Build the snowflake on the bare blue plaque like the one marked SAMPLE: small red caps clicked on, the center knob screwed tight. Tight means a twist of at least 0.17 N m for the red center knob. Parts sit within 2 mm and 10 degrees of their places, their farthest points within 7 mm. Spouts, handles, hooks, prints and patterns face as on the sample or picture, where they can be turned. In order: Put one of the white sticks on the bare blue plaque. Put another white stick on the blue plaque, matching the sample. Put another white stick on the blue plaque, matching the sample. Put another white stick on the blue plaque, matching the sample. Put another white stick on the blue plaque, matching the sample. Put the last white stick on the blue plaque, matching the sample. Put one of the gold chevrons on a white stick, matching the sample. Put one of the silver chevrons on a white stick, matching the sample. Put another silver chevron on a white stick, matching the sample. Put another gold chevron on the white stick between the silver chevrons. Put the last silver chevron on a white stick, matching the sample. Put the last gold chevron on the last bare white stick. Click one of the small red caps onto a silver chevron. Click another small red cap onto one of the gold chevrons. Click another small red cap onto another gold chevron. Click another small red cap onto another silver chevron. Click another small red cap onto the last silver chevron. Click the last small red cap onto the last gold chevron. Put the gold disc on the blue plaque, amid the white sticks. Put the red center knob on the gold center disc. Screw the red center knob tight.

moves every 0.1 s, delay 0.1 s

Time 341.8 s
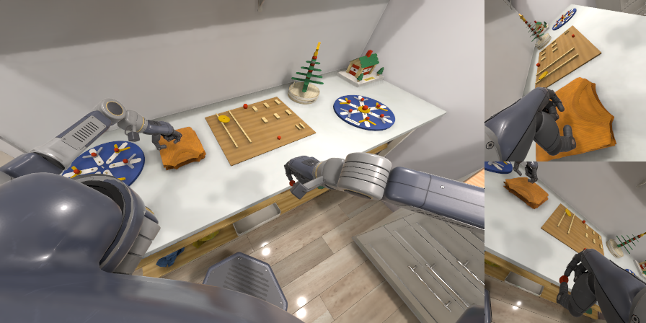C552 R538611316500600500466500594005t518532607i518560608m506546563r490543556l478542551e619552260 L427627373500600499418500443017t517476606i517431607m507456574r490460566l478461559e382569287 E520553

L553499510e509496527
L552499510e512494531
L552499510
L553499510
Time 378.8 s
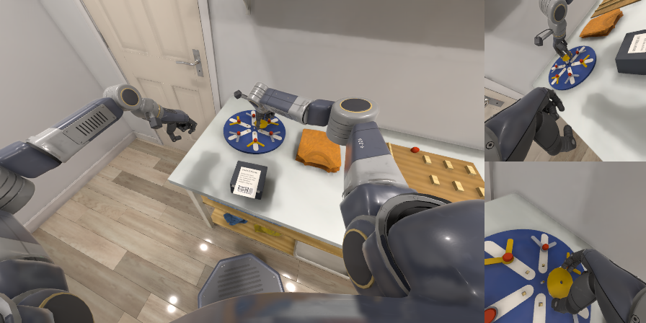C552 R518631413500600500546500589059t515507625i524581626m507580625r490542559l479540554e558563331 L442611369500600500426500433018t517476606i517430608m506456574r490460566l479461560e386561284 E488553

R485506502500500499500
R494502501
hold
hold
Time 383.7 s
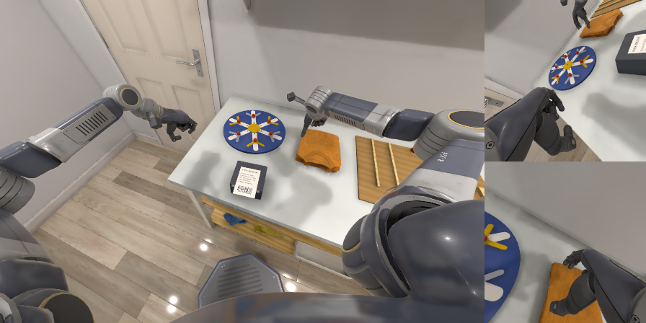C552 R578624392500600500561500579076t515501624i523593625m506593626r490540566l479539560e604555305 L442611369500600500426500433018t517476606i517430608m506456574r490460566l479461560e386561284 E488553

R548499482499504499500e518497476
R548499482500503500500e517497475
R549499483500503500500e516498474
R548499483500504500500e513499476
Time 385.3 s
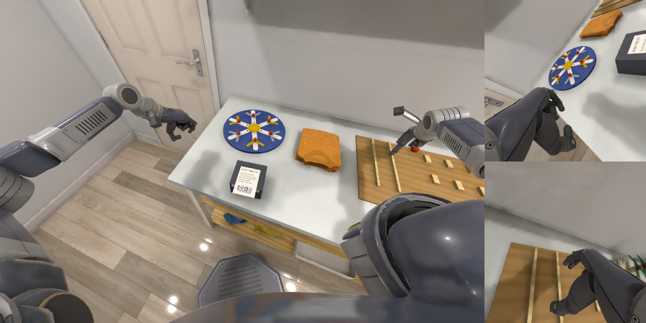C552 R664624363500600500578500563076t515501624i523593625m506593626r490540566l479539560e620558272 L442611370500600500426500433018t517476606i517430608m506456574r490460566l479461560e386561285 E488553

R539502485500503500500
R527500490500502500500
R515499494
R507499496501501499500
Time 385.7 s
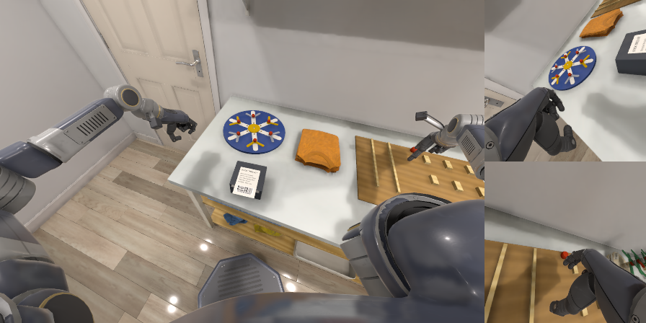C552 R676625359499600499580501560076t515501624i523593625m506593626r490540566l479539560e619562274 L442612370500600500426500433018t517476606i517430608m506456574r490460566l479461560e386561284 E488553

hold
hold
hold
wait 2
R498498499
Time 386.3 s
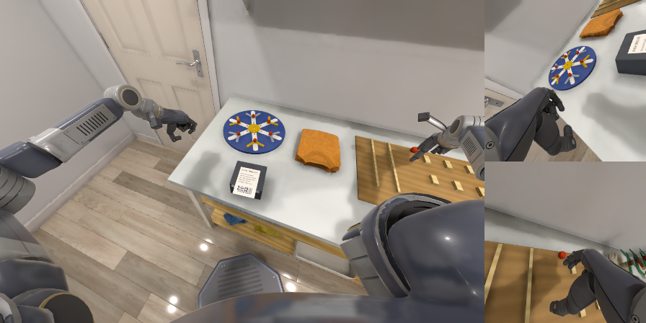C552 R677626358500600500580500560076t515501624i523593625m506593626r490540566l479539560e619562273 L442612370500600500426500433018t517476606i517430608m506456574r490460566l479461560e386561284 E488553

R498497499
hold
hold
R499499499
B499499500
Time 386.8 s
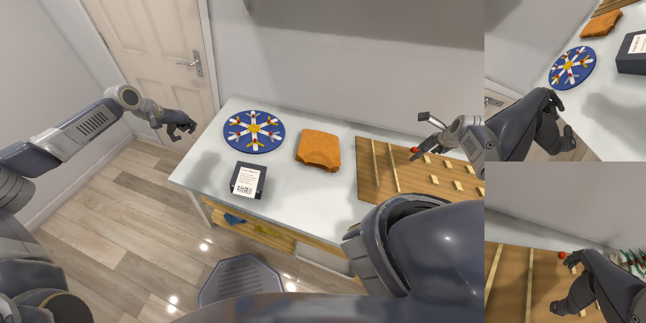C552 R677625358500600500580500560076t515501624i523593625m506593626r490540566l479539560e619562273 L442612370500600500426500433018t517476606i517430608m506456574r490460566l479461560e386561284 E488553

B496494504
B489483511
B481471519
B473461525
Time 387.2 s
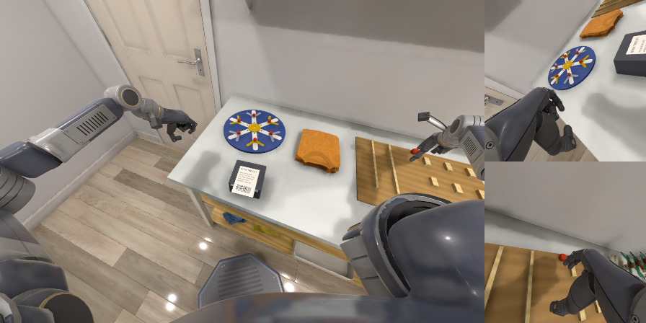C552 R678624358501600500580499560076t515501624i523593625m506593626r490540566l479539560e622562272 L443612369501600500426501433018t517476606i517430608m506456574r490460566l479461560e388561283 E488553

L505496497500500501500 B469454529
L503498498 B467450532
B467450532
B469453530
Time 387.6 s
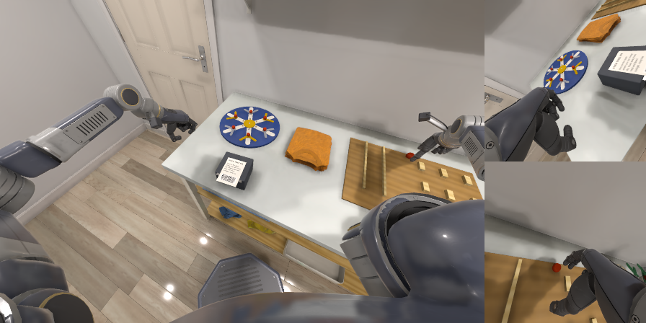C552 R677625359500600500580500560076t515501624i523593625m506593626r490540566l479539560e619562274 L442611370500600500426500433018t517476606i517430608m506456574r490460566l479461560e385561285 E488553

B474459526
B480468521
B486480514
B493492506
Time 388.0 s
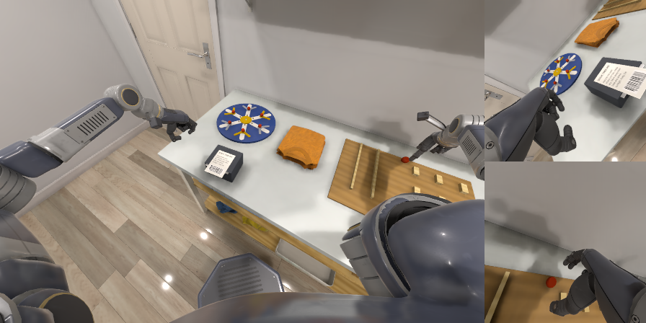C552 R676626359500600500580500560076t515501624i523593625m506593626r490540566l479539560e617562274 L441611370499600500426500433018t517476606i517430608m506456574r490460566l479461560e384561285 E488553

hold
hold
hold
hold
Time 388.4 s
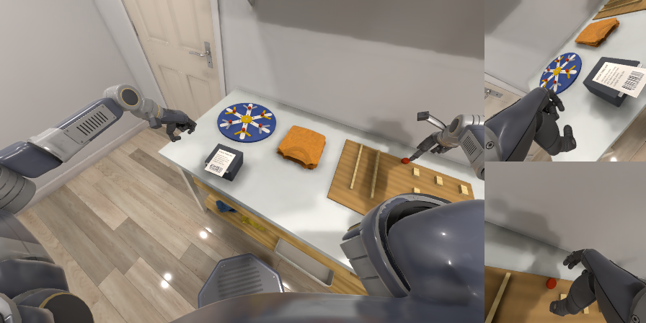C552 R677625358500600500580500560076t515501624i523593625m506593626r490540566l479539560e620562273 L442612370500600500426500433018t517476606i517430608m506456574r490460566l479461560e387561284 E488553

hold
hold
hold
hold
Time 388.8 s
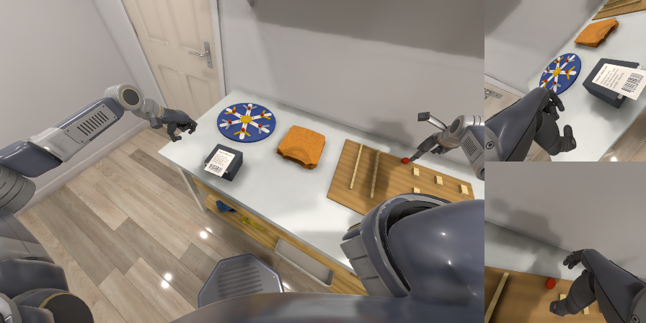C552 R677625358500600500580500560076t515501624i523593625m506593626r490540566l479539560e619562273 L442611370500600500426500433018t517476606i517430608m506456574r490460566l479461560e386561285 E488553

hold
R499502500t500503500i500496500m500497500
R500505500t500511500i500488500m500489500
R500509501t500512500i500487500m500488500
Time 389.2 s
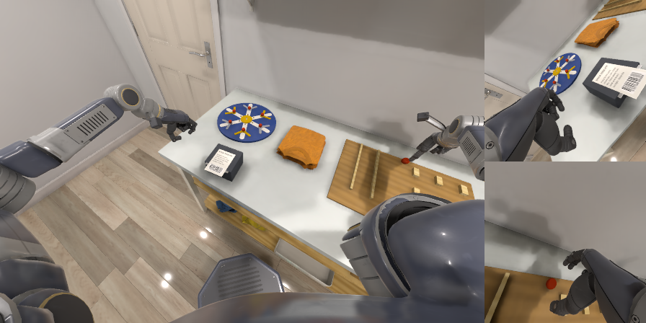C552 R677626359500600500580500560068t515505625i523587625m506588626r490540566l479539560e619563274 L442612370500600500426500433018t517476606i517430608m506456574r490460566l479461560e386561285 E488553

R499510502t500511500i500488500m500488500
R499509502500499500500t500510500i500495500m500495500
R499506501t499502500i500495500m500494500
R499503500t499502500
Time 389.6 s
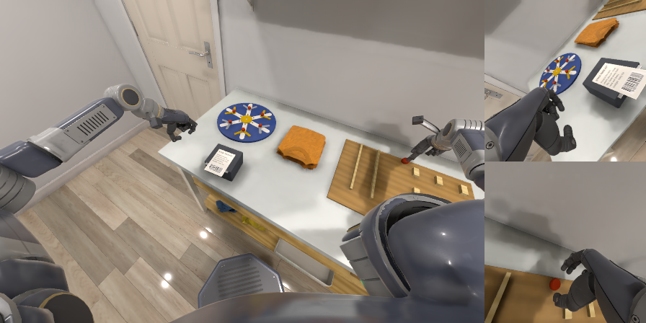C552 R677631360500600500580500561044t515517625i523576625m506577626r490540566l479539560e618565275 L442612370500600500426500433018t517476606i517430608m506456574r490460566l479461560e386561285 E488553

Rt500500499i500499500m500499500
Rt501506499i500498500m500498499r500500498l500500499
Rt500503500i500499500m500499500r499500500l500499500
Rt500502500i500498500m500497500r499500500l500500499
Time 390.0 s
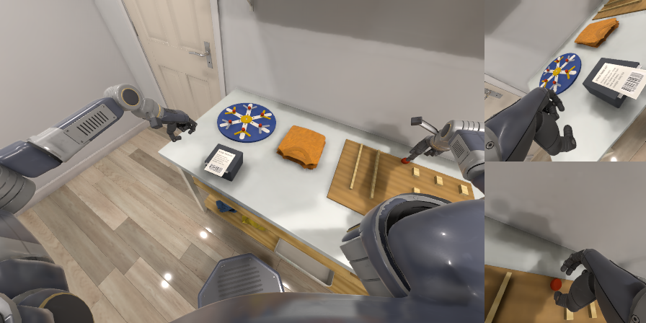C552 R677631360500600500580500561038t515520624i523573625m506574625r490540565l479539559e618565276 L442612370500600500426500433018t517476606i517430608m506456574r490460566l479461560e386561285 E488553

R499501499t500499500i501500500m500500501r500500501l500500501
R500505499m500501500
R500509499i500501500m500501500
R499512499
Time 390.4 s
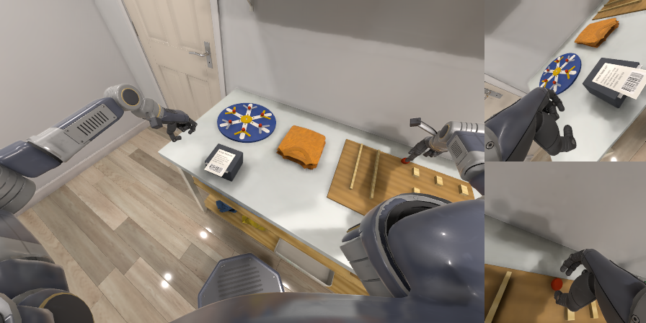C552 R677634360500600500580500561039t515520624i524573625m506574626r490540566l479539560e618567276 L442612370500600500426500433018t517476606i517430608m506456574r490460566l479461560e386561285 E488553

R499511499
R499509499
R499505499
R499502499
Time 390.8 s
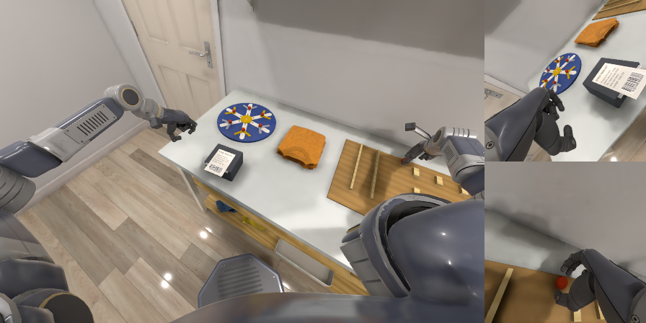C552 R677638360500600500580500561039t515520624i524574625m506574626r490540566l479539560e617570277 L442612370500600500426500433018t517476606i517430608m506456574r490460566l479461560e386561285 E488553

hold
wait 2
Rt500504501i500495500m500494500
hold
Rt500504500i500495500m500494500
